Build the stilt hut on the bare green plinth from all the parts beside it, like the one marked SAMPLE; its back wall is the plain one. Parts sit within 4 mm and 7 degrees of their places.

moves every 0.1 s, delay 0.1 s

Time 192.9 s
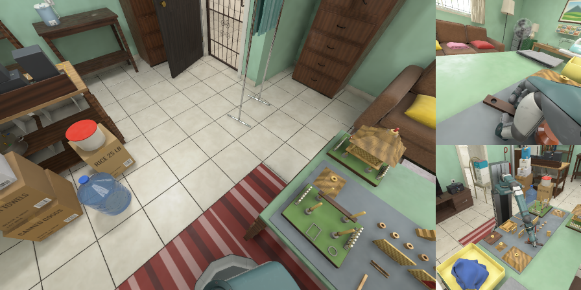C554 R739701242518588543592500462016t517525606i517569608m506544574e626613215 E572554

Rt501507500i501497500
Rt501508498i501493497m500500498
Rt501513495i502488494m500500497
Rt501513494i502487493m500500497
Rt501509496i502491496m500500497
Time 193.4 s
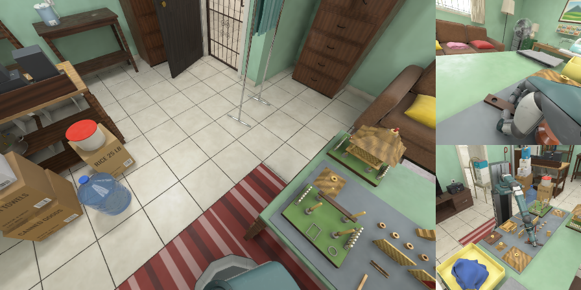C554 R739701242518588543592500462007t518532606i518563606m506544572e626613215 E572554

Rt500507497i501492497m500500497
Rt500507496m500500497
Rt501509496i502489496m500500497
hold
Rt501511495i502488495m500500497
Rt500512494i502488494m500500497
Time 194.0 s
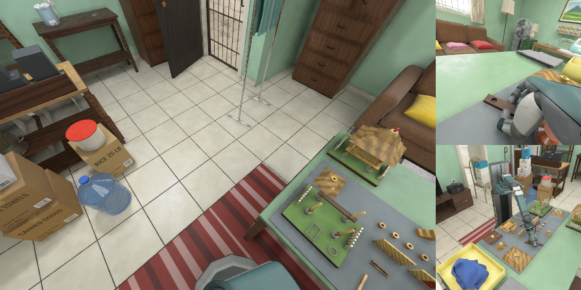C554 R739701242518588543592500462006t518532606i518563607m506544567e626613215 E572554

R500496501t500513494m500500497
R500488501i503487494m500501498
R499474501i502487493
R496462501t501514493m500501499
R488454504500499500500t502515493i502485492
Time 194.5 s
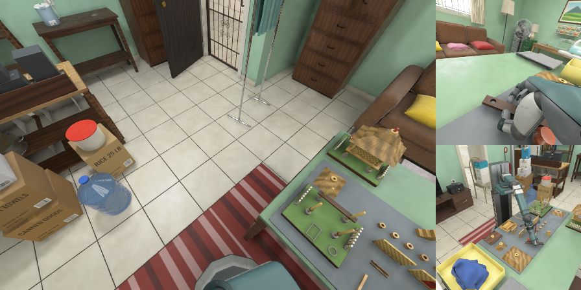C554 R738695242518588544592500462006t518532606i519563608m506545563e626608215 E572554

R478452508500498500500t502516491i503484491
R469455512499497500500t502518491i502483490
R462460514499497501500t502518490i500482489
R457466516500496501500
R453472518500496501500
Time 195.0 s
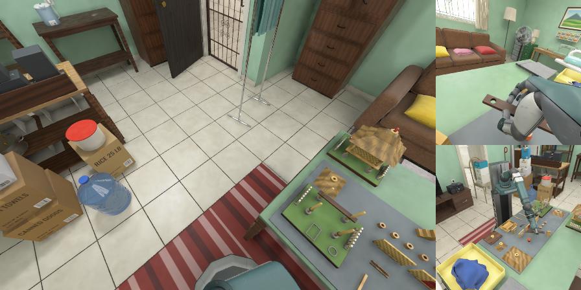C554 R726672246517588544594499465006t518532607i520562608m506545563e617580216 E572554

R450482520500495501500
R447490521500494501500
R446495521500494501500
R445496522500494501500
R445496522500493501500
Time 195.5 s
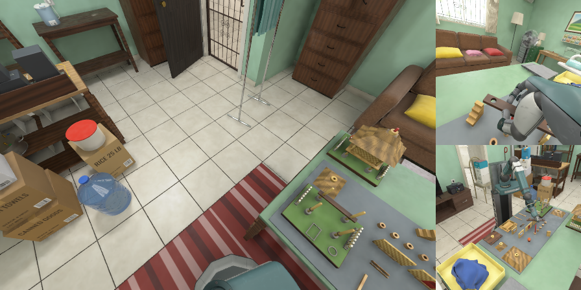C554 R701663255514588545596499473006t518532607i519563608m506545563e603560218 E572554

R445497522500493501500
R445497522500492501500
R445497523500492501500
R445497523500492501500
R445497523500491501500
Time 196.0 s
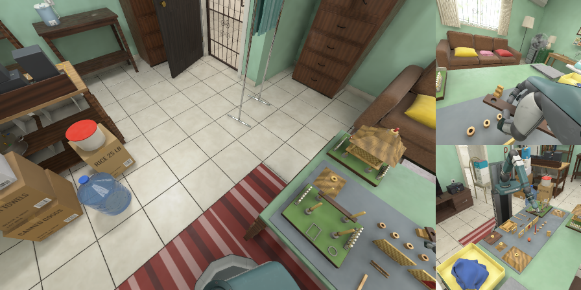C554 R673660265508588546599499485006t518532607i519563608m506545563e589549220 E572554

R445497523500491501500
R445497523500490501500
R445496523500490501500
R444497523500489501500
R444497523500488500500
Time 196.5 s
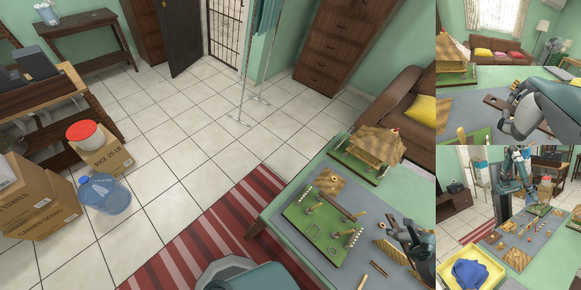C554 R646657275500588547600500501006t518532607i519563608m506545563e575541221 E572554

R445497523500488500500
R449497521500489501500
R454497519500490501500
R466498515500492501500
R478500511500494501500
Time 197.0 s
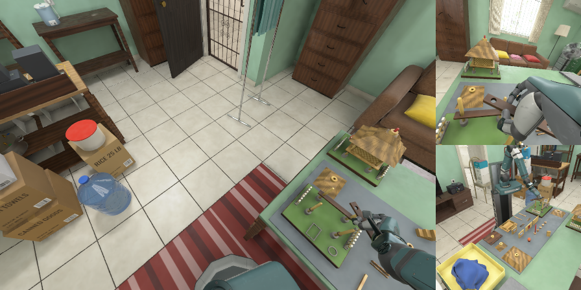C554 R620655284491588546598500520006t518532607i519563608m506545563e563537220 E572554

R489501507
hold
R498501502
R499501501
hold
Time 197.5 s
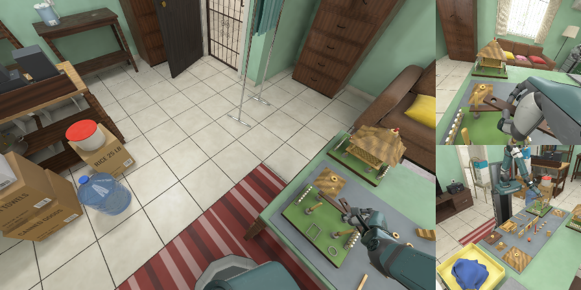C554 R614655287488588545597500525006t518532607i519563608m506545563e561537220 E572554

hold
B500500499
B500500494
B500500487
B500500480
B500500474
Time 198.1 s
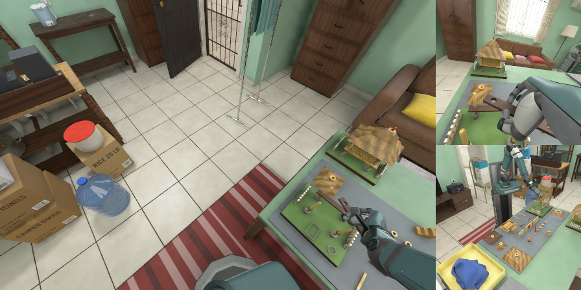C554 R614655287488588545597500525006t518532607i519563608m506545563e561537220 E572554

B500500467
R501501499 B500500460
B500500454
B500500449
Rt503519490 B500500443
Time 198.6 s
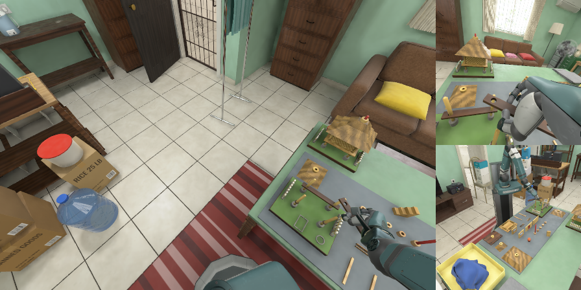C554 R614655287488588545597500525006t518532607i519563608m506545563e561537220 E572554

B500500438
B500500433
B500500429
B500500424
R501501499 B501500420
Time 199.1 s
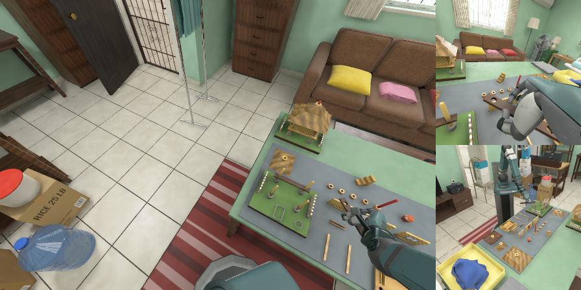C554 R614655287488588545597500525006t519532607i519562608m506545563e561537220 E572554

B501500418
B500500415
R500501499501500500500 B500500413
R500501499 B500500411
R501501500500500500500 B500500411
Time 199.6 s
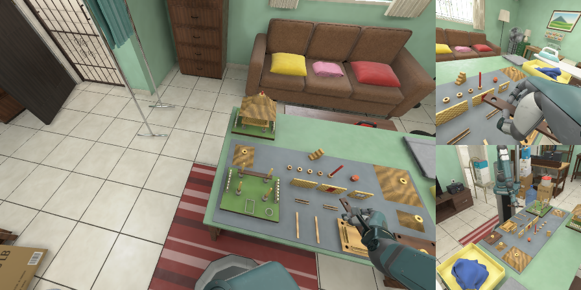C554 R614655287489588545597500524006t519532607i519562608m506545563e561537220 E572554

R501502500 B500500409
B500500410
B500500410
B500500412
B500500413
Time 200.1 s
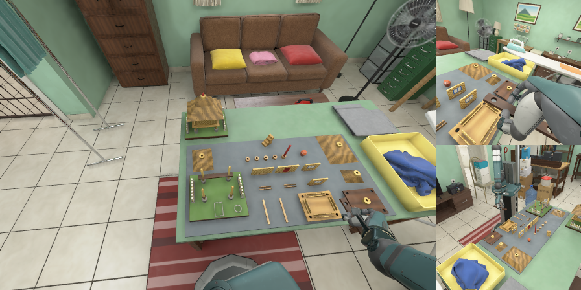C554 R614655287488588545597500524006t519532607i519562608m506545563e561537220 E572554

B500500415
B500500417
B501500420
B501500425
R500501500 B500500429
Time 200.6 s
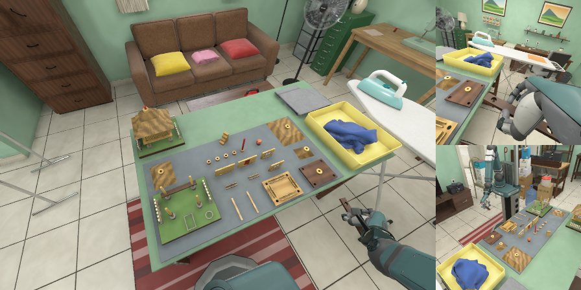C554 R614655287489588545597500524006t519532607i519562608m506545563e561537219 E572554

B500500434
B500500438
B500500443
R500501500 B500500449
B500500455
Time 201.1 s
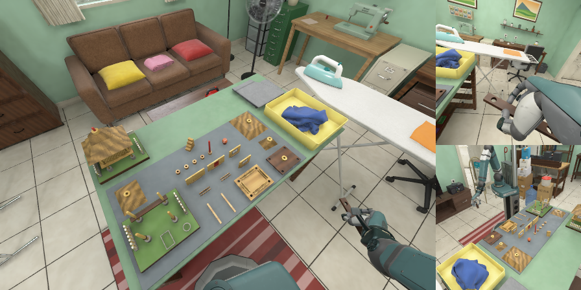C554 R614655287488588545597500524006t519532607i519562608m506545563e560537220 E571554

B500500461
B500500467
B500500474
B500500481
B500500488
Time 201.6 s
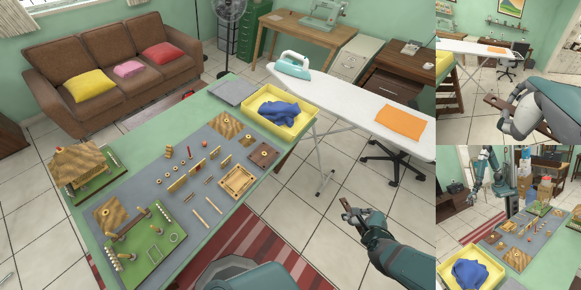C554 R614655287488588545597500524006t519532607i519563608m506545563e560537220 E571554

R499501501
B502500504
B505500514
B509501526
B513501537
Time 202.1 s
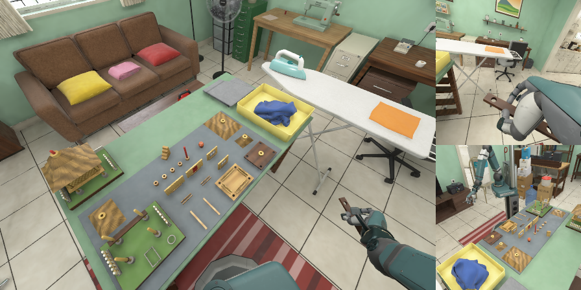C554 R614655287488588546597500525006t519532607i519563608m506545563e561537220 E572554

B517501547
R500502501 B521501555
B523502563
B526502570
R499501500 B528502575
